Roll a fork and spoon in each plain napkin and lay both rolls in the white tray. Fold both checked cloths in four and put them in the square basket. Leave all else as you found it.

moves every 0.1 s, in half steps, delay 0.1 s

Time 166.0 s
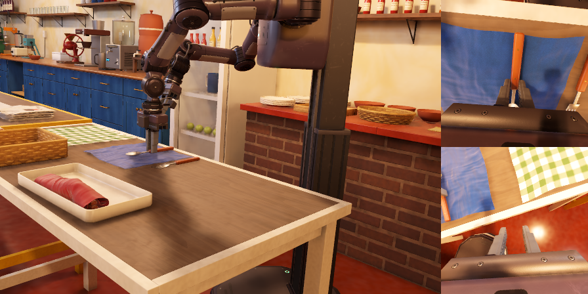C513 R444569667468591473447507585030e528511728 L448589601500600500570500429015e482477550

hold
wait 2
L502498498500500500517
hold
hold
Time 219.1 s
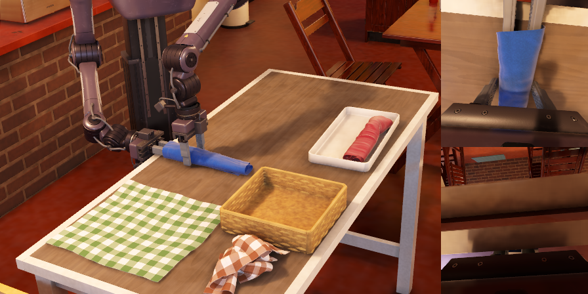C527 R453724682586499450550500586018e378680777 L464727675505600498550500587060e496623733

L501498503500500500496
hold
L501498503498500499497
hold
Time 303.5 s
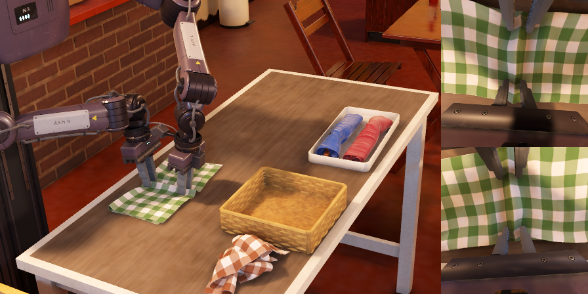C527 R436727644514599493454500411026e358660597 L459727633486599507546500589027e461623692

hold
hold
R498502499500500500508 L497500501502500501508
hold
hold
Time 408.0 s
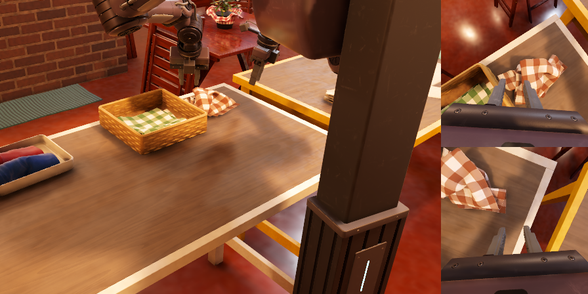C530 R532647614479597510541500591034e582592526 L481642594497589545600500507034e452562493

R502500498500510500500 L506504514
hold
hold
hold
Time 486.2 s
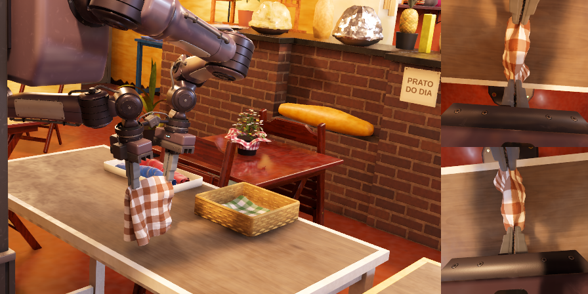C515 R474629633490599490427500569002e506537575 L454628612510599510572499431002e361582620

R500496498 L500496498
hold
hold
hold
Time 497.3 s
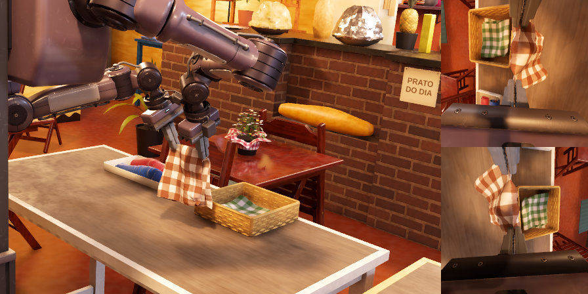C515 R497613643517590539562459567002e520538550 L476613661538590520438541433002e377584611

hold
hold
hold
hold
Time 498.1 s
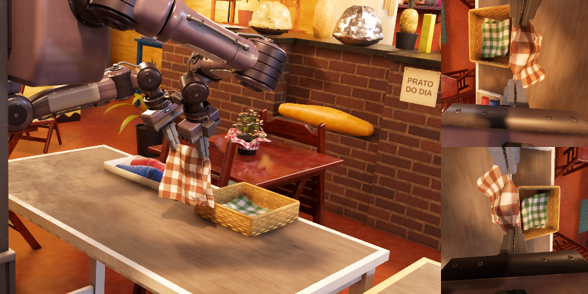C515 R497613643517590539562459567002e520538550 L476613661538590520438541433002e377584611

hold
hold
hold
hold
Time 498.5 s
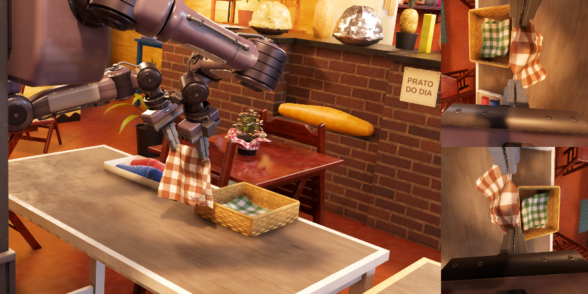C515 R497613643517590539562459567002e520538550 L476613661538590520438541433002e377584611

hold
hold
hold
R468498466 L470498466
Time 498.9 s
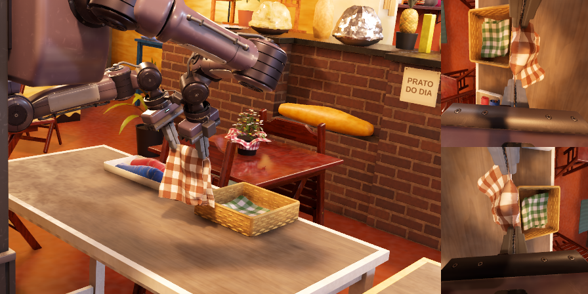C515 R497613643517590539562459567002e520538550 L476613661538590520438541433002e377584611

R452498448 L452498448
R504498504 L502498504
R557498563 L557498563
R516502518 L518500516
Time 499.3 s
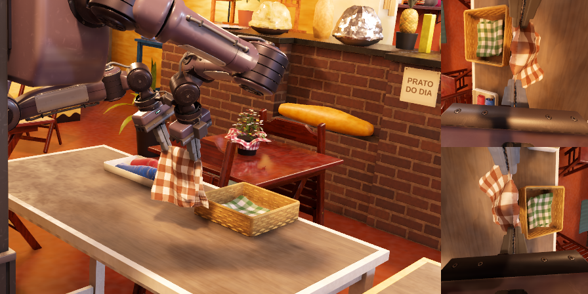C515 R491613637517590539562459567002e520539548 L471613656538590520438541433002e373585609

R452504446e505504476 L452502446
R482496478 L480496482
R541490547 L541492549
R510498515 L514498514
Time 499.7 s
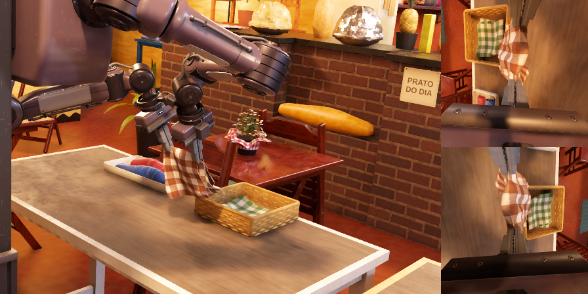C515 R494613640517590540562459567002e521539548 L473613658538590521438541433002e372585609

R454504448 L454504448
R470500464 L468500466
R520492522 L520492522
R532496538 L534496536
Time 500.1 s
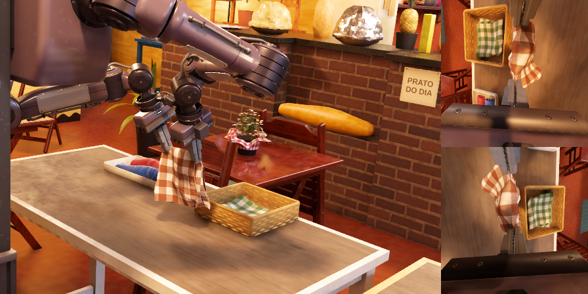C515 R492613638517590539562459567002e520540547 L472613657538590520438541433002e371585609

R520504520
L504502504
hold
R493494493
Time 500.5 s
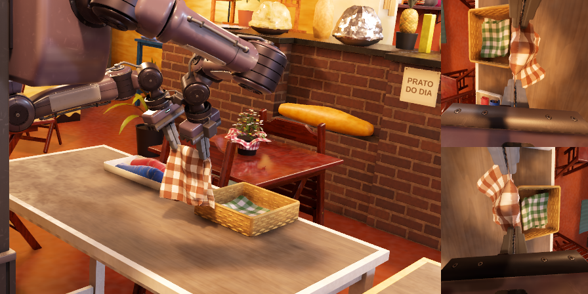C515 R497614644517591539562460567002e520539550 L477613662537591520438540433002e377584611

hold
R496498498 L496500498
R496498498 L496500500
R496498496e502494502
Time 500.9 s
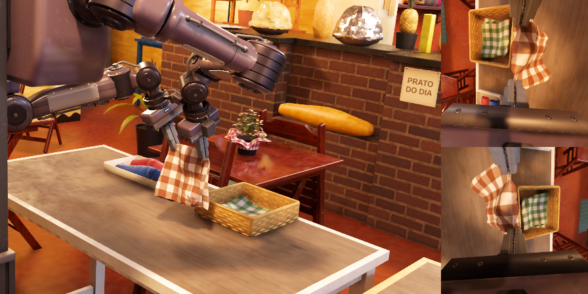C515 R496613643517590539562459567002e520539550 L476613661538590520438541433002e377584611

R496498496
hold
hold
hold
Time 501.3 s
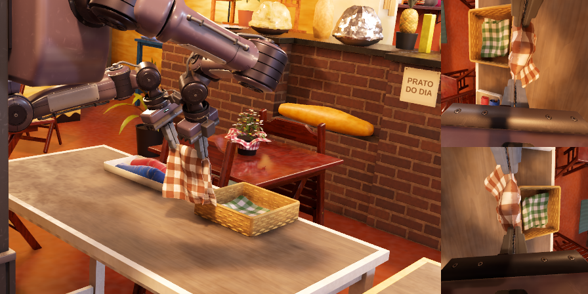C515 R496613642517590539562459567002e520538550 L476613661538590520438541433002e377584611

hold
hold
hold
hold
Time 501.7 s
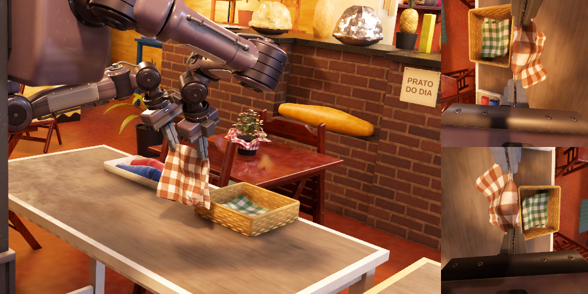C515 R496613642517590539562459567002e520538550 L476613661538590520438541433002e377584611

hold
hold
hold
hold
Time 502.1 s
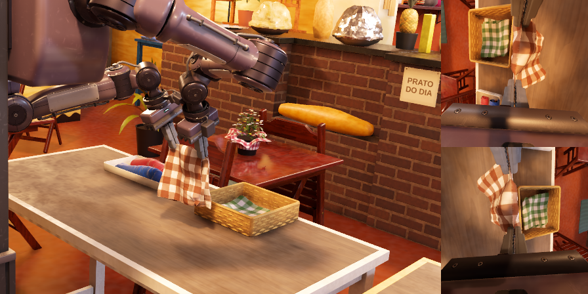C515 R496613642517590539562459567002e520538550 L476613661538590520438541433002e377584611

hold
hold
hold
hold
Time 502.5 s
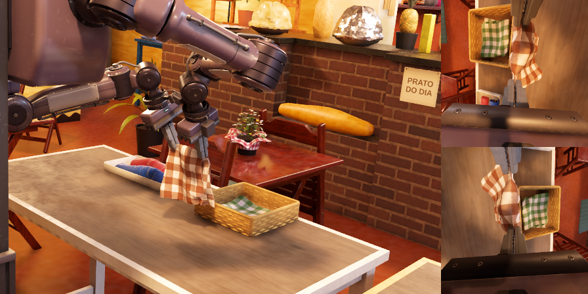C515 R496613642517590539562459567002e520538550 L476613661538590520438541433002e377584611

hold
hold
hold
hold
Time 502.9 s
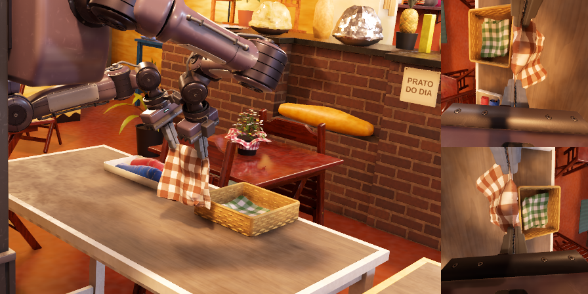C515 R496613642517590539562459567002e520538550 L476613661538590520438541433002e377584611

hold
hold
B502499500
B508497500
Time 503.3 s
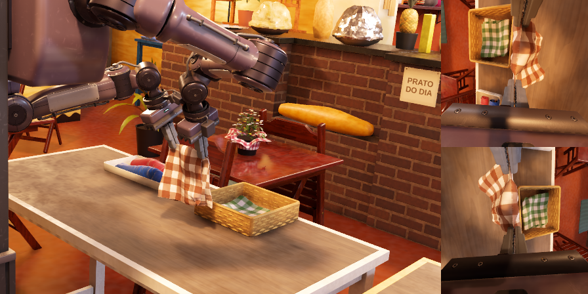C515 R496613642517590539562459567002e520538550 L476613661538590520438541433002e377584611

B518495500
B528492500
B535490500
B540488500
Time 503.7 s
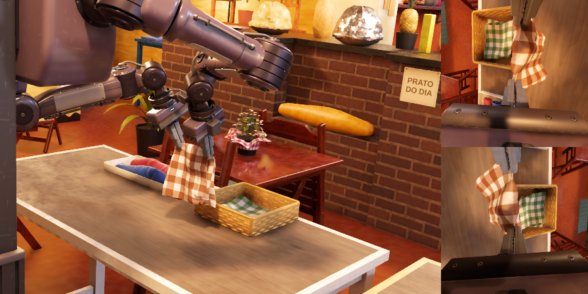C515 R501612646517590539562459567002e526538554 L481613664538590520438541433002e384584615

B543487500
B543487500
B540488500
B535490500
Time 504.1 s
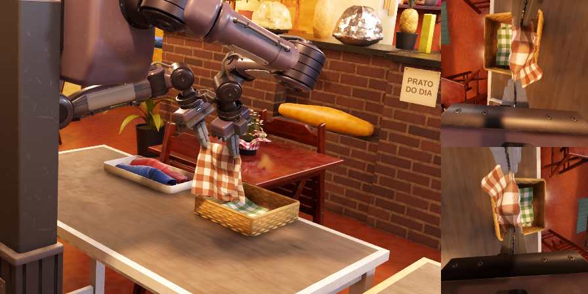C515 R517613655517591539562460567002e543538563 L497613674537591520438540433002e400584624

B528492500
L494498497 B519494500
B510497500
hold
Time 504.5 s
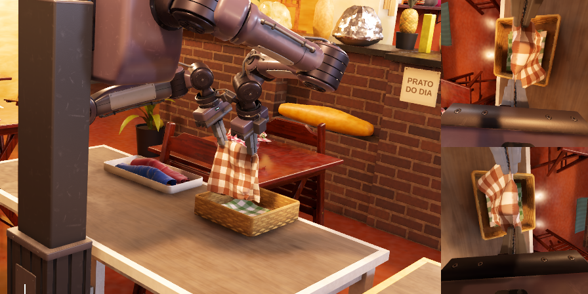C515 R531613663517591539562460567002e555538570 L511613682537591520438540433002e411584631

hold
hold
hold
hold
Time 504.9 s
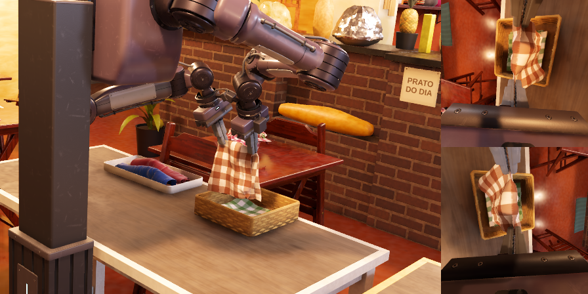C515 R530613663517590539562459567002e555538570 L510613681538590520438541433002e411584631

hold
hold
hold
hold
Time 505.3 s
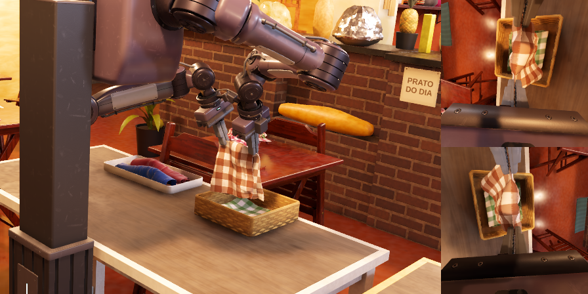C515 R531613663517591539562460567002e555538570 L511613682538591520438540433002e412584632

hold
hold
hold
hold
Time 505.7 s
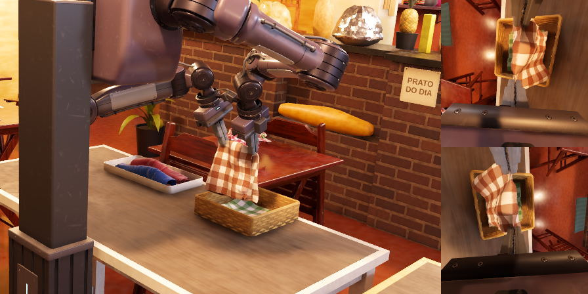C515 R531613663517590539562459567002e555538570 L511613682538590520438541433002e412584631

hold
R507496509 L509496509
R520496522 L520496522
R532496536 L530496536
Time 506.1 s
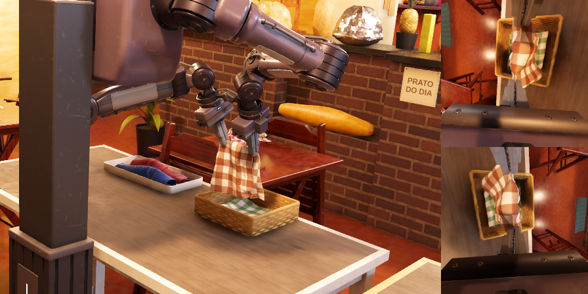C515 R532613664517590539562459567002e555538571 L512613683538590520438541433002e413584632

R539498543 L539498543
R541496545 L541496545502500498500
R541494543502500498500 L541494545
R541494543 L539494545
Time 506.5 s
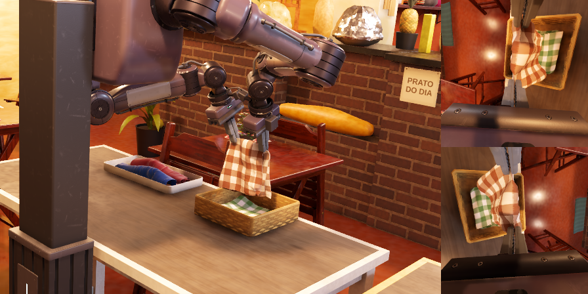C515 R541613673517591539562460567002e554537576 L520613692538590520438541433002e422582638

R541494543 L539494543
R539494545 L539494545
R541494545 L539494547
R541496543 L539494547502500498500
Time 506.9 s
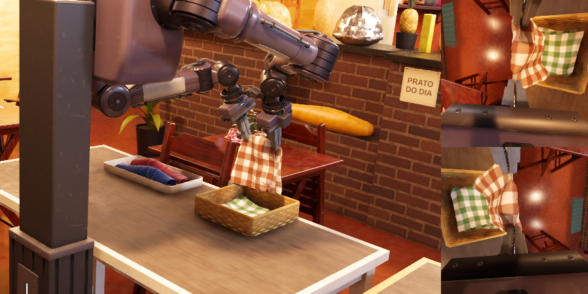C515 R550612683517590540562459567002e551535582 L530612702538590521438541433002e432578646

R541496543502502498500 L539494545
R539496543 L538496541
R536498538 L536500538
R532506534502500498500 L532506536502500498500
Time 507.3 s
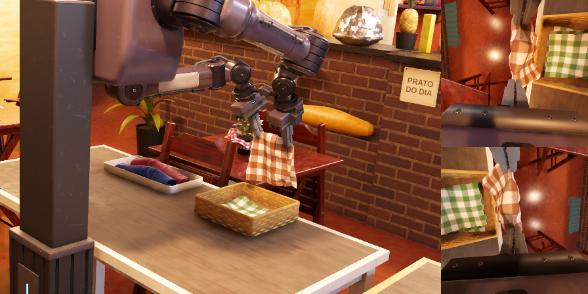C515 R560612693518590540562458566002e547533591 L539611712538590521438542433002e441570654

R529512530502500496500 L527512531
R522518523 L520518522502500498500
R514522516502500498500 L514522516
R507526507 L507526509502500498500
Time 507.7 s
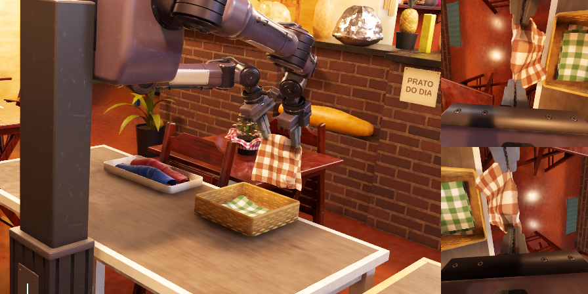C515 R567615701519589541561457566002e539532601 L546615720539589522439543434002e447563660

R502528498 L502528504
R497528494 L498530500
R497526494 L496528496
R496518496 L496522496
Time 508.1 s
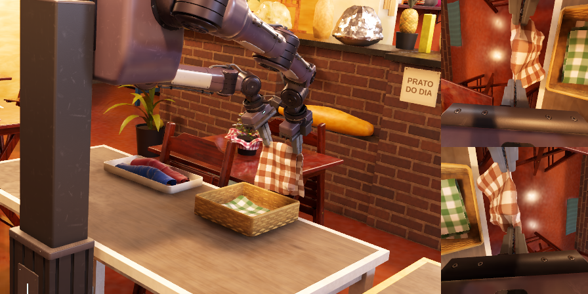C515 R568621703519589541561456566002e532535606 L548622721540589523439544434002e449561661

R493512493 L496516496
R491506487
hold
L496496496
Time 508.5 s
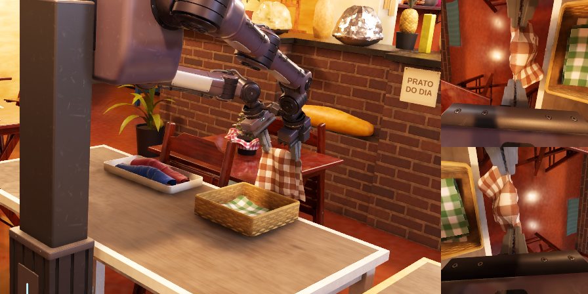C515 R568626704519589542561456566002e522535611 L548626721540589523439544434002e449560661

hold
hold
hold
hold
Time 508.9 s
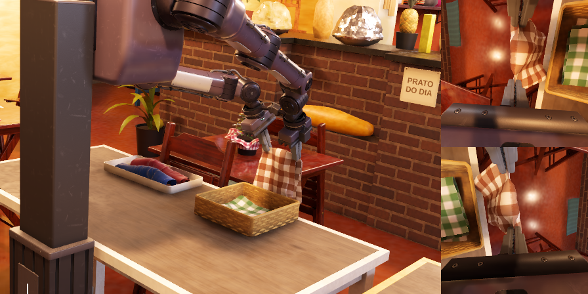C515 R569626703519589541561456566002e523535611 L548626721540589523439544434002e449560661

L498496500
hold
hold
hold
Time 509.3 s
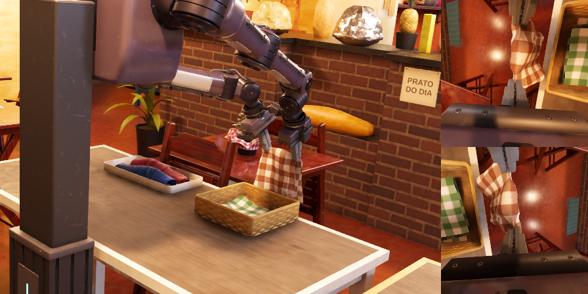C515 R568626703519589541561456566002e523535611 L548626722540589523439544434002e450560662

hold
hold
hold
hold
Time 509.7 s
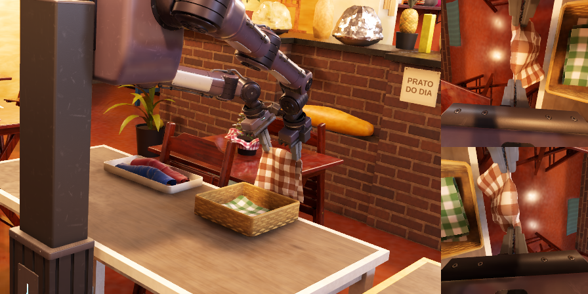C515 R569626703519589541561456566002e523535611 L548625721540589523439544434002e450560662

hold
hold
hold
hold
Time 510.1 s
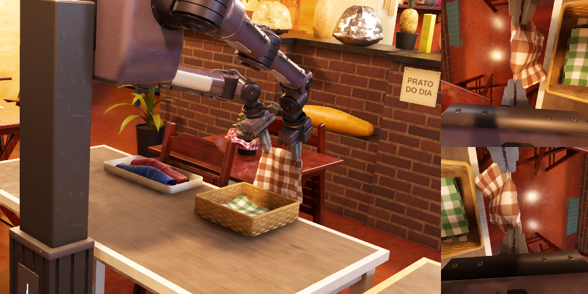C515 R569626703519589541561456566002e523535611 L548626721540589523439544434002e450560661

hold
hold
hold
hold
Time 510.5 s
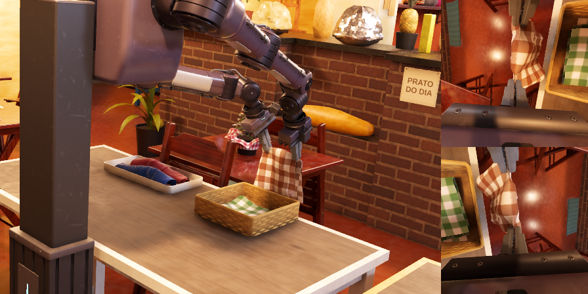C515 R569626703519589541561456566002e523535611 L548626721540589523439544434002e450560662

hold
hold
hold
hold
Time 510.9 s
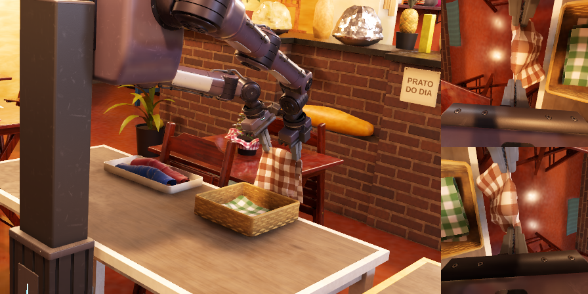C515 R569626703519589541561456566002e523535611 L548626721540589523439544434002e450560662

hold
hold
hold
R495490489502500498500e537506476 L491500489
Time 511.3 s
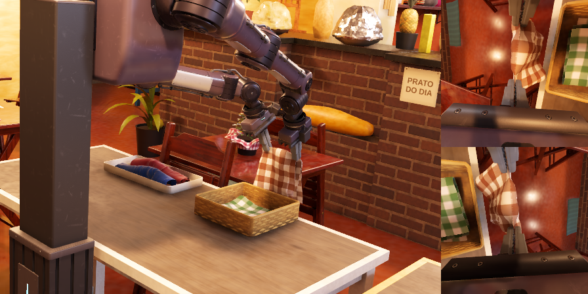C515 R569626703519589541561456566002e523535611 L548626721540589523439544434002e450560662

R485500476e572510452 L484504480
R473512459500500500500e569514446 L479510471
R465516456e545516457 L476510465
R464512462500500502500 L472512464
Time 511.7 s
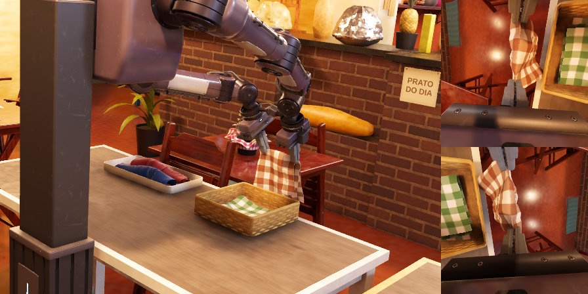C515 R566627699520589542561455566002e536537601 L545627718540589523439544434002e446564659

R466510466 L471512468
R467512470 L469514468e478524477
R471514468 L471514468e479524475
R473516469 L475516469
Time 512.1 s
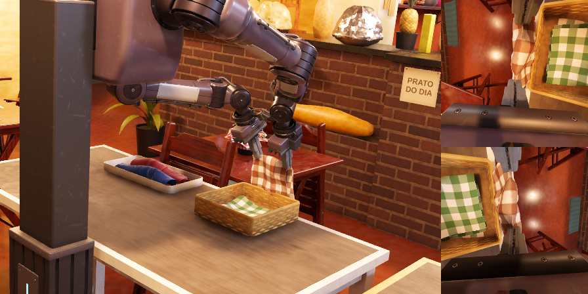C515 R560630692520589541561456566002e543540592 L539630711540589523439544434002e439571654

R475518469 L475520471
R475522471 L475522471
R475524473 L475524473
R475524475 L475526475
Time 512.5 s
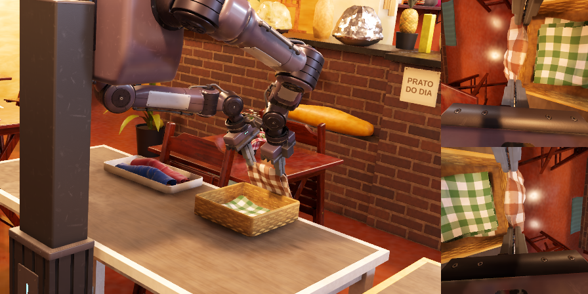C515 R554635686520589541561456566002e545543586 L534635705540589523439544434002e432576649

R475526475 L475526475
R477526473 L475526473
R475524473 L477526473
R477522475 L477524475
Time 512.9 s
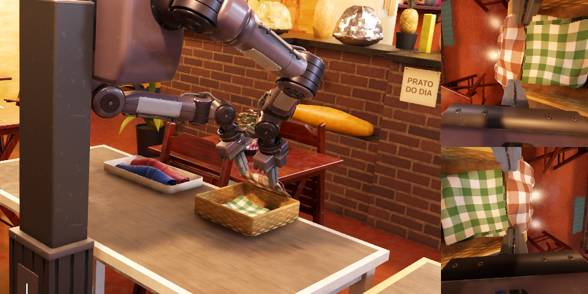C515 R549641680520589541561456566002e546546583 L529641699540589523439544434002e426579646

R477524475 L477522475
R477522475 L477522475
R478520477e499506494 L480520478500500498500
R480518478502500498500e500504496 L480518480
